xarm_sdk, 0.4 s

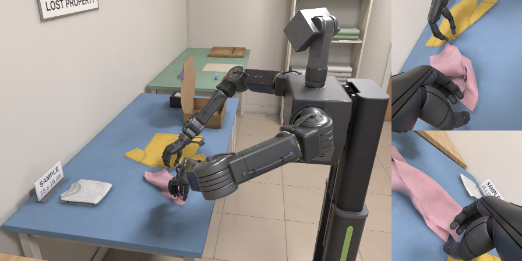R 585 -173 42, 19 10 -98, 70 69 20, 20, tips 12 23 105, 18 56 105, 4 56 105, -11 56 102, -23 58 92. L 488 58 49, 2 1 -100, -60 80 0, 20, tips 12 -23 104, 18 -55 105, 3 -56 105, -11 -56 102, -23 -58 92. Base. Camera 247 1091 821, 16 -89 -42, -98 -17 -1
right.set_servo_cartesian([584.8, -173.0, 42.0, 168.4, 3.5, 134.0])
right.set_gripper_position(213)
right.move_thumb(12.4, 23.1, 104.6)
right.move_index(17.6, 55.6, 105.3)
right.move_middle(3.5, 56.1, 105.4)
right.move_ring(-10.8, 56.0, 102.4)
right.move_little(-22.8, 58.3, 92.0)
left.set_servo_cartesian([487.7, 57.9, 49.4, -179.7, 1.1, -143.3])
left.set_gripper_position(210)
left.move_thumb(12.2, -22.9, 104.0)
left.move_index(17.8, -55.3, 105.4)
left.move_middle(3.2, -55.6, 104.8)
left.move_ring(-10.5, -56.1, 102.4)
left.move_little(-23.1, -57.8, 91.6)
base.move(0.0, 0.0, 0.0)

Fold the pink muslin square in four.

right.set_servo_cartesian([586.4, -174.8, 38.1, 173.8, 8.7, 134.0])
right.set_gripper_position(212)
right.move_thumb(12.4, 22.9, 105.0)
right.move_little(-22.7, 58.2, 92.0)
left.set_servo_cartesian([492.1, 54.1, 43.5, -179.9, 3.2, -149.7])
left.set_gripper_position(213)
left.move_thumb(12.4, -22.6, 104.1)
left.move_index(17.7, -55.8, 104.7)
left.move_ring(-10.5, -55.7, 102.4)
left.move_little(-23.1, -57.7, 91.6)
base.move(0.0, 0.1, 0.0)
